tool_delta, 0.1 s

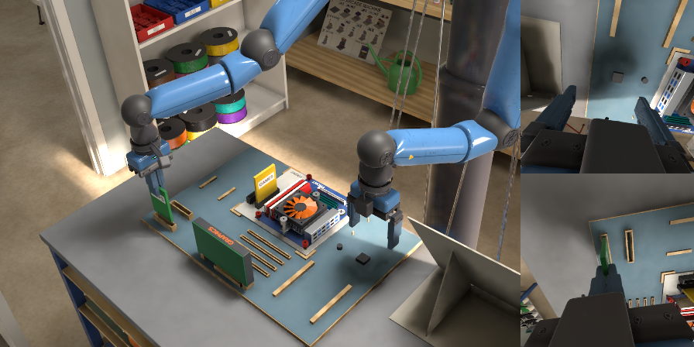R -336 958 1159, 0 100 0, 70 1 72, 6. L 162 970 979, 0 100 0, -70 0 71, 94. Base. Camera 1088, -6 63 78, 100 9 0

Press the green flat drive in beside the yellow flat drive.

R499521480500500486494 L500500500500500500500 B500500500
